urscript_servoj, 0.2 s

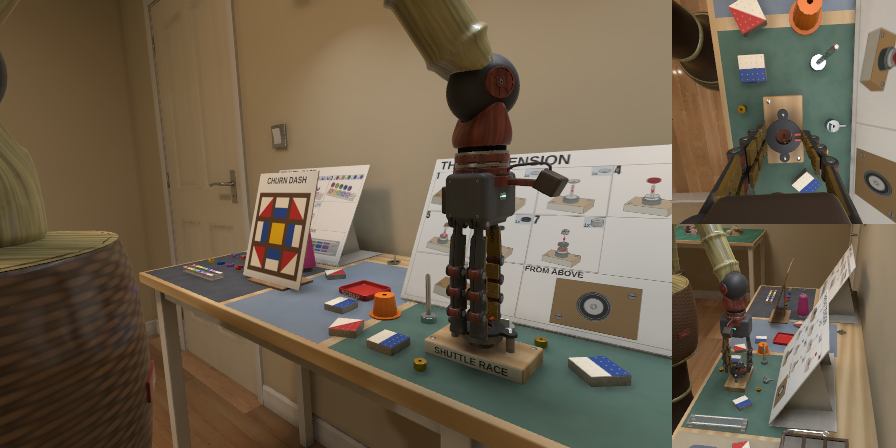R joints 12 28 31 86 0 35 -126, 607 -127 62, -1 0 -100, 91 41 -1, 56. Torso joints 248. Base. Camera 271 -515 251, 34 93 -13, 93 -35 -5
servoj([0.2161, 0.4832, 0.5404, 1.5092, -0.0066, 0.6110, -2.2028])
rq_move(148)
set_torso([0.248])
set_base([0.000, 0.000, 0.0000])

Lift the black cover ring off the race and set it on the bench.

servoj([0.2243, 0.4574, 0.5293, 1.5182, -0.0071, 0.6384, -2.2103])
rq_move(165)
set_base([0.000, 0.000, 0.0001])
